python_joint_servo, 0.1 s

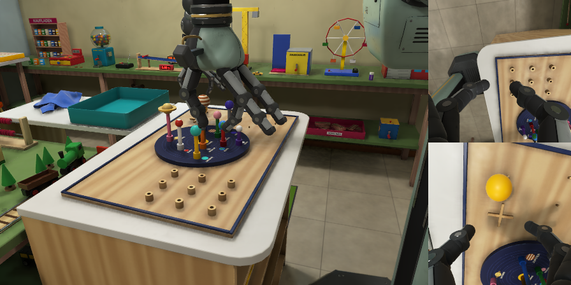R joints 102 28 -129 63 -65 25 -59, 650 -315 118, -2 0 -100, -99 -10 2, 69, tips 0 -44 145, 23 102 129, 0 43 147, -23 102 129. L joints 140 67 -132 127 -84 17 -53, 407 360 252, 0 0 -100, 96 -28 0, 27, tips 0 23 145, 23 -103 129, 0 -22 146, -23 -103 129. Torso joints 760. Base. Camera 276 857 435, 24 -89 -40, -97 -25 -3
right.servo_j([1.782, 0.495, -2.249, 1.106, -1.138, 0.432, -1.033])
right.gripper.move(0.069)
right.move_thumb(0.000, -0.044, 0.145)
right.move_index(0.023, 0.102, 0.129)
right.move_middle(0.000, 0.043, 0.147)
right.move_ring(-0.023, 0.102, 0.129)
left.servo_j([2.442, 1.171, -2.307, 2.209, -1.460, 0.295, -0.924])
left.gripper.move(0.027)
left.move_thumb(0.000, 0.023, 0.145)
left.move_index(0.023, -0.103, 0.129)
left.move_middle(0.000, -0.022, 0.146)
left.move_ring(-0.023, -0.103, 0.129)
torso.move(0.760)
base.move(0.000, 0.000, 0.000)

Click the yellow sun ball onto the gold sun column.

right.servo_j([1.726, 0.540, -2.212, 1.042, -1.155, 0.402, -1.130])
right.gripper.move(0.071)
right.move_thumb(0.000, -0.045, 0.145)
right.move_ring(-0.023, 0.103, 0.129)
left.servo_j([2.443, 1.171, -2.306, 2.208, -1.461, 0.296, -0.924])
left.gripper.move(0.028)
left.move_thumb(0.000, 0.023, 0.144)
